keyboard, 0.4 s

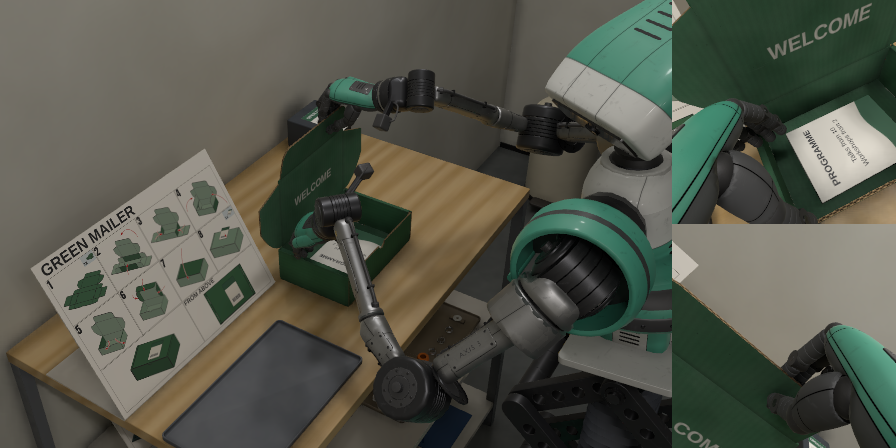R -23 880 1485, -42 86 29, -79 -50 36, 0, tips 16 38 124, 22 51 125, 5 50 124, -12 49 122, -27 51 109. L -14 1050 1310, 32 91 25, 79 -12 -60, 84, tips 15 2 125, 21 -96 125, 4 -97 125, -13 -98 121, -27 -96 107. Base. Camera 1954, 0 60 80, 100 1 0

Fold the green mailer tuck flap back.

R> d13 f10 s9 i11 j16 L> ring 1 1 1
